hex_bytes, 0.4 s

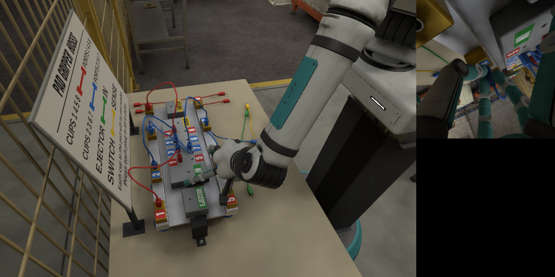R 39 557 453, -28 69 66, -28 -72 64, 12, tips 0 -9 144, 112 -36 130, 11 12 147, -11 12 147, -113 -36 129. Base. Camera 668, 1 73 69, 100 -1 0

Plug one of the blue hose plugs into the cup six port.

8128377BA800800800D388007D08138008008008027F57F48017F67F4800800800800800800
